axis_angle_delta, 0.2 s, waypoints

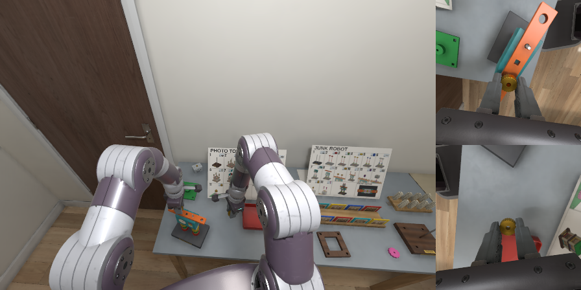R 398 -207 925, -2 10 -99, 100 6 -1, 25. L 446 14 1002, -1 1 -100, -93 35 1, 25. Base. Head -17 43. Camera 23 -26 1742, 70 -21 -69, -29 -96 0

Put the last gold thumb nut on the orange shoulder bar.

right position: 0.0 0.0 0.0; gripper: 1.6
left position: 0.1 0.1 -0.4; gripper: 1.7
base: 0.0 0.0 0.0
head: 0.1 0.0
